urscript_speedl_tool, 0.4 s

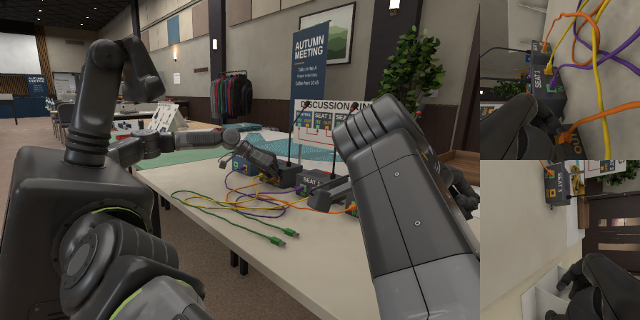R 298 201 329, 61 74 -28, 43 0 90, 18, tips 15 24 124, 15 71 126, 6 43 74, -10 40 66, -21 39 60. L 129 322 1005, 53 76 38, -66 9 74, 1, tips 15 -35 124, 17 -58 124, 6 -45 62, -10 -43 56, -22 -42 50. Base. Camera 365, 0 24 97, 100 0 0

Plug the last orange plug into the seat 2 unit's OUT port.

speedl(in_tool([0.000, 0.001, 0.000, 0.00, 0.00, 0.00]), a=5) # right
rq_move(207) # right
set_thumb([0.000, 0.000, 0.000]) # right
set_index([0.000, 0.000, 0.000]) # right
set_middle([0.000, 0.000, 0.000]) # right
set_ring([0.000, 0.000, 0.000]) # right
set_little([0.000, 0.000, 0.000]) # right
speedl(in_tool([0.010, 0.000, -0.008, -0.01, 0.00, 0.00]), a=5) # left
rq_move(255) # left
set_thumb([0.000, 0.000, 0.000]) # left
set_index([0.000, 0.000, 0.000]) # left
set_middle([0.000, 0.000, 0.000]) # left
set_ring([0.000, 0.000, 0.000]) # left
set_little([0.000, 0.000, 0.000]) # left
set_base([-0.001, 0.000, 0.002])
